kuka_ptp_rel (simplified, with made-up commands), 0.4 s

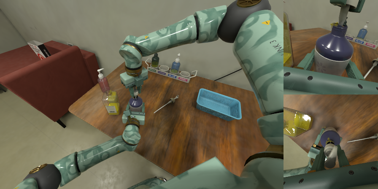R joints 121 25 -119 97 -96 82 -154, 504 -118 185, -1 0 -100, 26 -97 0, 29. L joints 48 6 -89 87 -28 -68 -69, 515 -120 71, 90 -42 -13, -42 -91 -2, 72. Torso joints 272. Base. Head -20 48. Camera 167 -27 556, 63 -23 -74, -34 -94 0

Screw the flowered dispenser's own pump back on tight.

R: PTP_REL {A1 -0.30, A2 -0.08, A3 -0.15, A4 -0.18, A5 -0.34, A6 -0.35, A7 0.18}
R: GRIP(23.8)
L: GRIP(65.8)
